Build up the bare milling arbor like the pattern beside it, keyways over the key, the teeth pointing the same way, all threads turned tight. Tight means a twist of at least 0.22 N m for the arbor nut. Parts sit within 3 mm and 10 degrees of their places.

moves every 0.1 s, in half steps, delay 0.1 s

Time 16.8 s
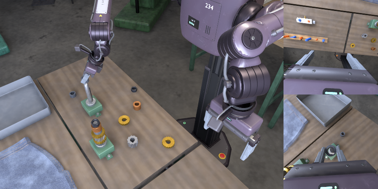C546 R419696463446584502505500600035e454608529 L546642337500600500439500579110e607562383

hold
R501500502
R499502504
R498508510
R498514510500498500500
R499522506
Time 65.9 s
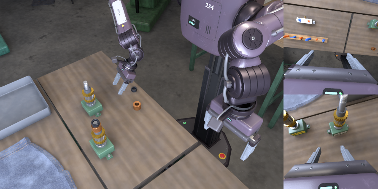C546 R460720465451584477458500591066e457629542 L546642337500600500439500579110e606562383

R576552486500498500500
R568554484500498500500
R557556486500498500500
R539548491
R524536496500498500500
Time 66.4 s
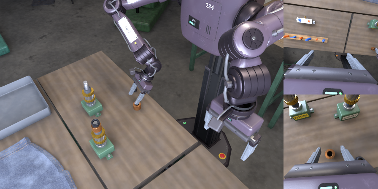C546 R477735461451584477457500590066e459642528 L546642337500600500439500579110e607562383

R511520499
hold
hold
hold
R501516502
R501536504
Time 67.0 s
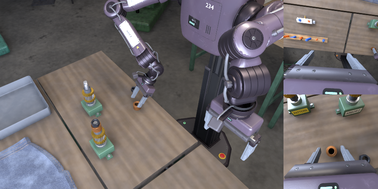C546 R478738461451584476456500590066e459642525 L546642337500600500439500579110e607562383

R501540504
R501532502
R501518502
hold
hold
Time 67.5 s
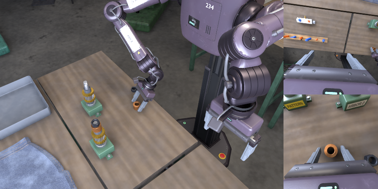C546 R478747461451584476456500590066e459642521 L546642337500600500439500579110e607562383

R499500504498500500462
R500500502
R500498500500500500500
R501498502
hold
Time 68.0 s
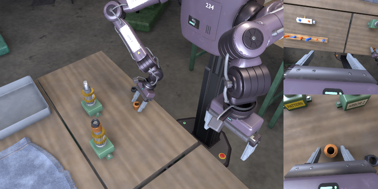C546 R478747461451584476456500590066e459642521 L546642337500600500439500579110e607562383

hold
hold
hold
hold
hold
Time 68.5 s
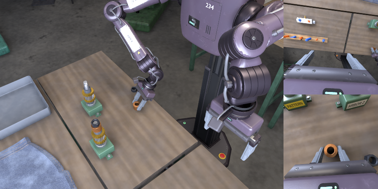C546 R478747461451584476456500590041e459642521 L546642337500600500439500579110e607562383

hold
hold
R495478503
R487452503
R475432502e490474539
R462420505
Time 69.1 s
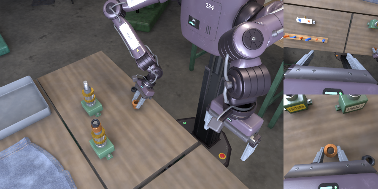C546 R476740461451584476456500590041e458639527 L546642337500600500439500579110e607562383

R451418504
R445420505
R441422506
R437426505
R435430504
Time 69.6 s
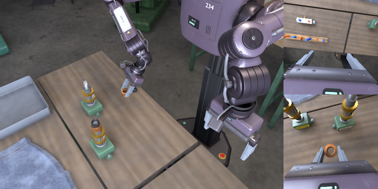C546 R461718462451584476456500590041e456628540 L546642337500600500439500579110e607562383

R431432505
R427434504e506462533
R424438506e507464529
R420446505
R418454506
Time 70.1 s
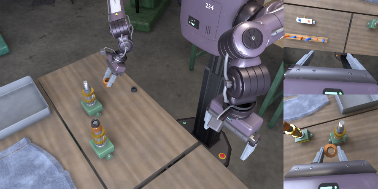C546 R440701462451584476456500590041e458618550 L546642337500600500439500579110e607562383

R416466506
R418478506
R435490504
R458500504
R481502501
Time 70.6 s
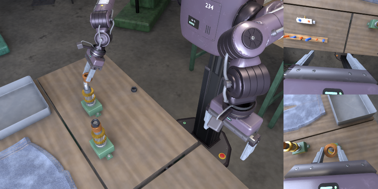C546 R419695463451584476456500590041e459617552 L545642337500600500439500579110e607562383

R498500501
hold
hold
R504504501
R503512503
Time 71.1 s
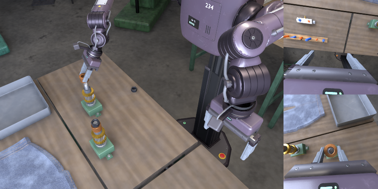C546 R418696463451584476456500590041e459617552 L546642337500600500439500579110e607562383

R501518502
R501524502
R504530501
R504532501
R504530501
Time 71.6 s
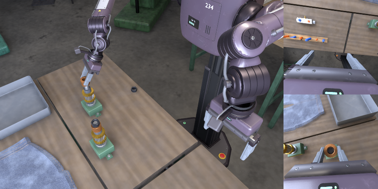C546 R418703463451584476456501590041e459620551 L546642337500600500439500579110e607562383

R501524502e494502490
R501516502
R503510503
R503506503
hold
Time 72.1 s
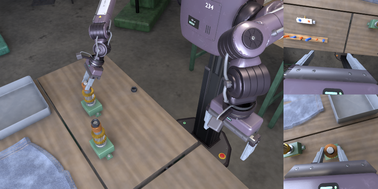C546 R418709463451584476457500590041e458620550 L546642337500600500439500579110e607562383

hold
hold
R501498502
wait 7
R501498502500500500525
hold
hold
hold
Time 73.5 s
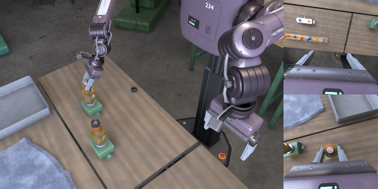C546 R418709463451584476456500590041e458620550 L546642337500600500439500579110e607562383

hold
hold
hold
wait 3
R524496510503492497500
R548494522504486491500
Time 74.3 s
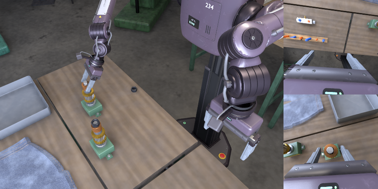C546 R418709463452584476456500590066e459620551 L546642337500600500439500579110e607562383

R566502533508480485500
R578512541510474484500
R584524544511472482500
R584534544513472483496
R582540541515472483500
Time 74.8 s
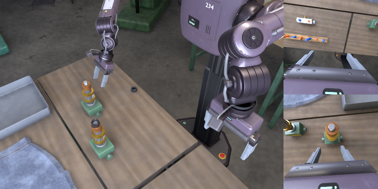C546 R438712474470592475437500577066e464620561 L546641337500600500439500579110e607562383

R578544541515472483494
R576548542514472485500e502502500
R575550540516472485500
R573552539518472488500
R573556539518474488500
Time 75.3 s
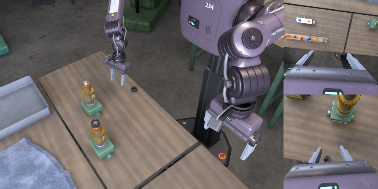C546 R459725485489598484418500557060e464622562 L546642337500600500439500579110e606562383

R567558538518474488500
R558556533517474490500
R544550523514480493500
R525538515509486496500
R513520507
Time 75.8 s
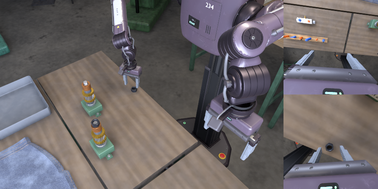C546 R474741494500600499407500537060e461628554 L546642337500600500439500579110e606562383

hold
R501498502500500500500
hold
R500500500
R500514500
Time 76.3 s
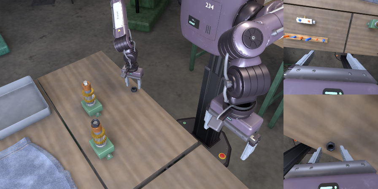C546 R474742495500600500407500536060e461628554 L546642337500600500439500579110e607562383

R501526502
R503530505
R503526503
R501514502
R501504502
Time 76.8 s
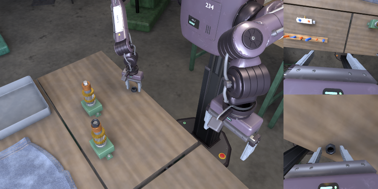C546 R475749495500600500407500536060e461631551 L546642337500600500439500579110e606562383

hold
R501498502500502500460
R500498502500502500460
R500500500500500500460
hold
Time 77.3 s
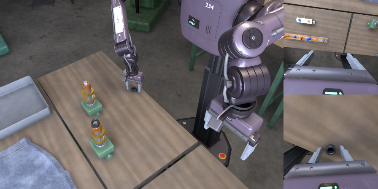C546 R474749495500600500407500537060e461631551 L546642337500600500439500579110e606562383

hold
R501498502500500500466
hold
hold
hold
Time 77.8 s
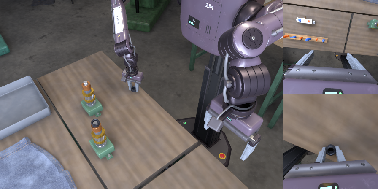C546 R474749495500600500407500536031e461631551 L546642337500600500439500579110e606562383

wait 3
R496476499500492502500
R489450495500482502500
R476432488500474500500e494462500
R464422480500468500500e492458498
R453418476502464500500
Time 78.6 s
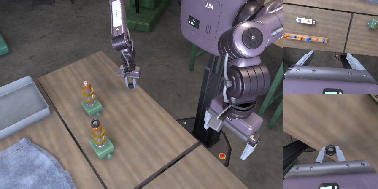C546 R469735492500600499402500518031e460624553 L546642337500600500439500579110e606562383

R449420473502464500500
R444424469500464500500
R442428469500464500500
R440432468500464500500
R437434465500464500500
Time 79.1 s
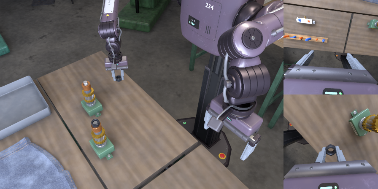C546 R453715483500600500402500483031e458616550 L546642337500600500439500579110e606562383

R433438464500466500500
R431442464502466500500e485468453
R427448461500464500500e486456441
R423454460500464502500e489462439
R423466460500466502500e490476434
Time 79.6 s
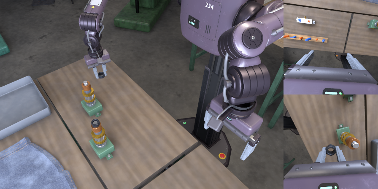C546 R433700471500600500413500450031e455606538 L546642337500600500439500579110e607562383

R427480461500468502500
R442494469500474502500
R460502480500482500500
R481504493500490500500
R496500501
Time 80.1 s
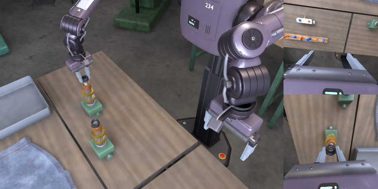C546 R419698463500600500426500433031e454605524 L546642337500600500439500579110e607562383

hold
hold
R504502501
R504506499
R504508501
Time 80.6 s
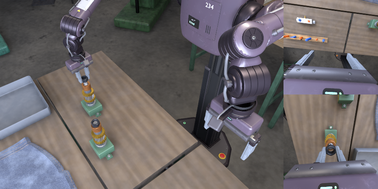C546 R419699463500600500426500433031e454605524 L546642337500600500439500579110e607562383

R501508502
R503508503
R503508503
R501508502
R501508502
